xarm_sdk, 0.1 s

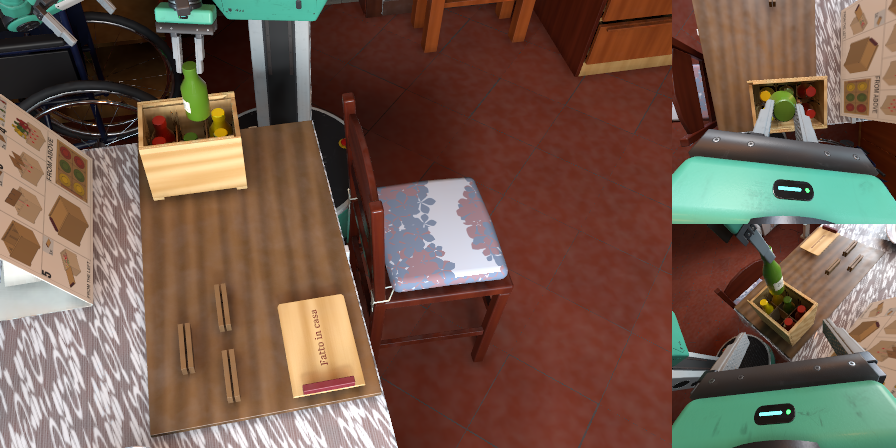R 427 -343 377, 35 68 -64, 88 -48 -2, 110. L 513 -132 342, 35 -2 -93, -4 -100 0, 30. Base. Camera 1630 156 1281, -61 1 -79, -1 100 2
right.set_servo_cartesian([426.6, -343.1, 377.5, -178.5, -49.9, 60.5])
right.set_gripper_position(850)
left.set_servo_cartesian([512.9, -131.9, 341.7, 179.8, -20.8, -2.1])
left.set_gripper_position(230)
base.move(0.0, 0.0, 0.0)

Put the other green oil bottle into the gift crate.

right.set_servo_cartesian([426.5, -343.1, 377.4, -178.6, -49.9, 60.6])
left.set_servo_cartesian([480.5, -155.4, 331.8, 179.9, -20.7, 0.4])
left.set_gripper_position(156)
base.move(-0.1, 0.1, 0.0)
